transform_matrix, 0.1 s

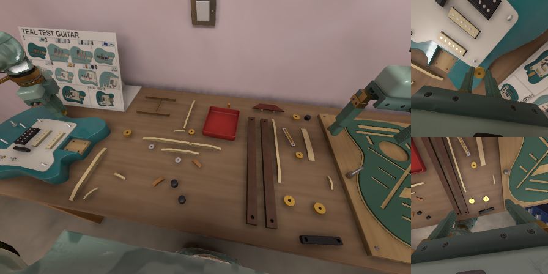R 393 -265 1120, 0 0 -100, 0 -100 0, 110. L 469 590 969, 0 0 -100, 91 42 0, 24. Base. Head 10 52. Camera 143 13 1360, 61 11 -79, 17 -98 0
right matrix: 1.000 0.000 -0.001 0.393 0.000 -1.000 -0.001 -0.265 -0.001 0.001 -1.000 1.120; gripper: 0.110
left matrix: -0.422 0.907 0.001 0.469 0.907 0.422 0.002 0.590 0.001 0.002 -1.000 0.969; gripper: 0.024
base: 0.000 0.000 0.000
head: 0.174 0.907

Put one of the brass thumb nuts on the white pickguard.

right matrix: 1.000 0.000 -0.001 0.393 0.000 -1.000 0.000 -0.265 -0.001 0.000 -1.000 1.120
left matrix: -0.422 0.907 0.001 0.469 0.907 0.422 0.002 0.589 0.001 0.002 -1.000 0.969; gripper: 0.000
base: -0.007 0.036 0.000
head: 0.173 0.908
